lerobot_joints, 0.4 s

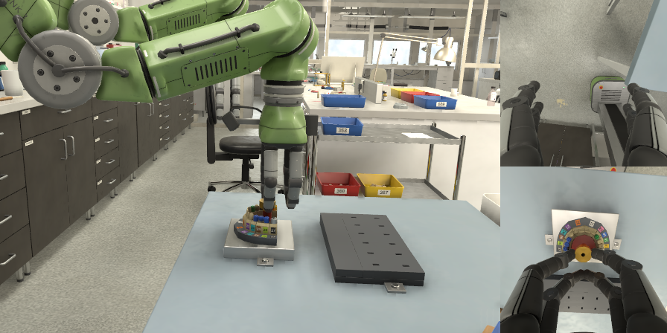R joints -10 13 13 81 129 136 51, 520 -117 73, 0 0 -100, 4 100 0, 19, tips 18 -17 146, 18 17 146, -18 5 145, -18 -5 145. L joints 20 -23 79 52 52 -138 122, 453 332 157, 0 0 -100, 0 -100 0, 126, tips 18 74 147, 18 -74 147, -18 -74 147, -18 74 147. Torso joints 834. Base. Camera 413 -821 298, 8 97 -24, 100 -8 2
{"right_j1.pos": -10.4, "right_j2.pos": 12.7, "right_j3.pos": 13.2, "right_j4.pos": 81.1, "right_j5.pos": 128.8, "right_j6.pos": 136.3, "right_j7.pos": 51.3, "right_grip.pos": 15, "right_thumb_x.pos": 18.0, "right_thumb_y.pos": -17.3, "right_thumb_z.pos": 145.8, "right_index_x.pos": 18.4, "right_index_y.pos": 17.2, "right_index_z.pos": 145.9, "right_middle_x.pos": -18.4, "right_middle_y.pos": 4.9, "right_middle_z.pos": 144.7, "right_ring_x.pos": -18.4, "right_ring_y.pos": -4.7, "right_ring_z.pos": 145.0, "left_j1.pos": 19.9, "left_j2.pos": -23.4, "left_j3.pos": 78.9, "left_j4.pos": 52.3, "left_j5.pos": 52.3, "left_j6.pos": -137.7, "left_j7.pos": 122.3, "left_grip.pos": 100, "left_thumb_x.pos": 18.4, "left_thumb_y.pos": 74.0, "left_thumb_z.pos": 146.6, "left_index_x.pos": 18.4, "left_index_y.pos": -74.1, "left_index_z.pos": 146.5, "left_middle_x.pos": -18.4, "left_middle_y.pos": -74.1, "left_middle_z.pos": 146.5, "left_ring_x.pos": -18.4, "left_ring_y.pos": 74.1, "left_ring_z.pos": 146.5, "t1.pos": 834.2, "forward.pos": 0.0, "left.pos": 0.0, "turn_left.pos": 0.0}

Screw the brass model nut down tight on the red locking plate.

{"right_j1.pos": -10.2, "right_j2.pos": 12.9, "right_j3.pos": 12.8, "right_j4.pos": 81.5, "right_j5.pos": 128.6, "right_j6.pos": 136.7, "right_j7.pos": 57.3, "right_grip.pos": 3, "right_thumb_x.pos": 18.5, "right_thumb_y.pos": 6.6, "right_thumb_z.pos": 134.2, "right_index_x.pos": 18.4, "right_index_y.pos": -17.4, "right_index_z.pos": 127.3, "right_middle_x.pos": -18.4, "right_middle_y.pos": -26.0, "right_middle_z.pos": 123.8, "right_ring_x.pos": -18.4, "right_ring_y.pos": 26.3, "right_ring_z.pos": 123.9, "left_j1.pos": 19.9, "left_j2.pos": -23.4, "left_j3.pos": 78.8, "left_j4.pos": 52.3, "left_j5.pos": 52.3, "left_j6.pos": -137.7, "left_j7.pos": 122.3, "left_grip.pos": 100, "left_thumb_x.pos": 18.4, "left_thumb_y.pos": 74.0, "left_thumb_z.pos": 146.6, "left_index_x.pos": 18.4, "left_index_y.pos": -74.1, "left_index_z.pos": 146.5, "left_middle_x.pos": -18.4, "left_middle_y.pos": -74.1, "left_middle_z.pos": 146.5, "left_ring_x.pos": -18.4, "left_ring_y.pos": 74.1, "left_ring_z.pos": 146.5, "t1.pos": 834.2, "forward.pos": -0.1, "left.pos": 0.1, "turn_left.pos": 0.0}
